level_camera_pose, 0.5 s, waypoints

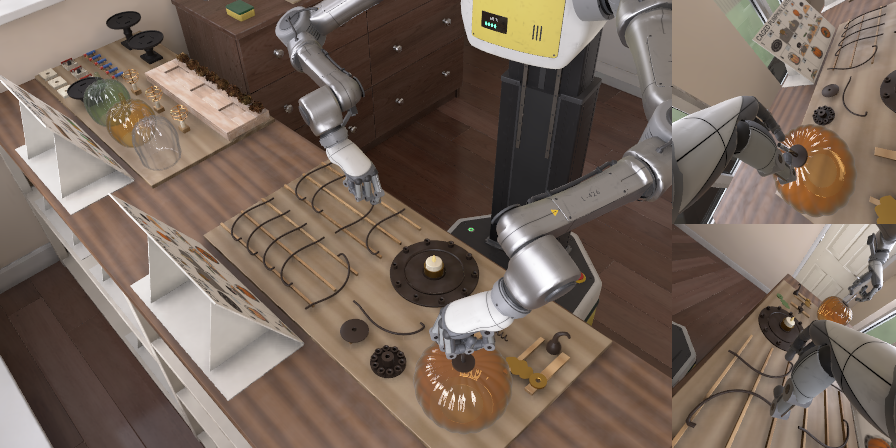R -38 1018 1153, 2 100 -1, 62 -2 -78, 28, tips 15 20 122, 17 81 123, 7 47 80, -11 44 71. L 120 935 658, 0 100 0, 100 0 -4, 10, tips 17 -32 122, 18 -70 123, 7 -47 80, -11 -43 71. Base. Camera 1903, -7 69 72, 99 10 0
R491754538502600499562498422028t500500500i500500500m500500500r500500500 L530734415500600500600500496010t500500500i500500500m500500500r500500500 B500500500

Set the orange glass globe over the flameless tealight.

R491754538502600499562498422029i500499500r500500499 L530736415500600500600500496010i500501501m500499501r500500501
